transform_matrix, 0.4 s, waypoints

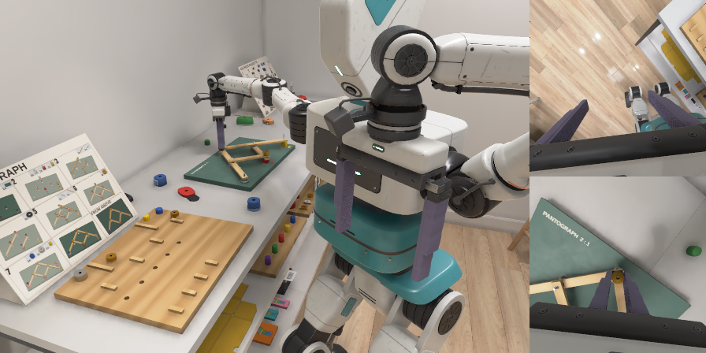R 1 -827 847, 0 0 -100, -53 -85 0, 25. L 349 269 1107, 0 0 -100, 0 -100 0, 128. Base. Camera 749 570 1442, -51 -74 -43, -82 57 -2
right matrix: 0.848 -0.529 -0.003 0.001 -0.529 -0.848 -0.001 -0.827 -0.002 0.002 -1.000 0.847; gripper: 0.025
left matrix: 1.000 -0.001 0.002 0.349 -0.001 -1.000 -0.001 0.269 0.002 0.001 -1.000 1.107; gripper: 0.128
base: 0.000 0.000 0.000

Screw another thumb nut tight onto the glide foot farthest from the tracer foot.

right matrix: 0.121 -0.993 -0.004 0.001 -0.993 -0.121 -0.001 -0.827 0.000 0.004 -1.000 0.846; gripper: 0.000
left matrix: 1.000 -0.001 0.001 0.349 -0.001 -1.000 -0.001 0.268 0.001 0.001 -1.000 1.107
base: -0.001 0.000 0.000
